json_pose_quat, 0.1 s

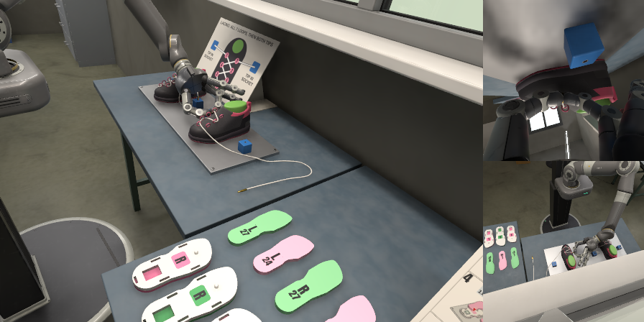R 585 -195 74, 4 -84 -54, 94 -15 30, 0, tips 0 -13 158, 30 120 161, 0 9 161, -30 120 161. Base. Camera 50 -923 532, 56 59 -58, 76 -64 9
{"arm": {"position": [0.585, -0.195, 0.074], "rotation": [0.400, 0.711, 0.515, -0.263], "gripper": 0.000, "thumb": [0.000, -0.013, 0.158], "index": [0.030, 0.120, 0.161], "middle": [0.000, 0.009, 0.161], "ring": [-0.030, 0.120, 0.161]}, "base": [0.000, 0.000, 0.000]}

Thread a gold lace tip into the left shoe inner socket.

{"arm": {"position": [0.588, -0.186, 0.060], "rotation": [0.320, 0.700, 0.574, -0.278], "thumb": [0.000, -0.006, 0.154], "index": [0.030, 0.112, 0.167], "middle": [0.000, -0.002, 0.153], "ring": [-0.030, 0.112, 0.167]}}
